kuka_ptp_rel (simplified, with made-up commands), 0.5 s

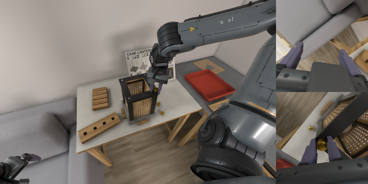R joints 16 135 -16 131 -62 34 -154, 292 -458 262, 0 0 -100, 98 19 0, 28. L joints 39 -11 -6 83 -12 -108 23, 638 95 127, 25 -7 -96, 0 -100 7, 94. Torso joints 411. Base. Head -63 48. Camera 196 -70 683, 30 -59 -75, -89 -46 0

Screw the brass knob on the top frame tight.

R: PTP_REL {A1 0.29, A2 -1.04, A3 0.54, A4 -0.09, A5 -1.44, A6 -0.30, A7 13.64}
R: GRIP(0.4)
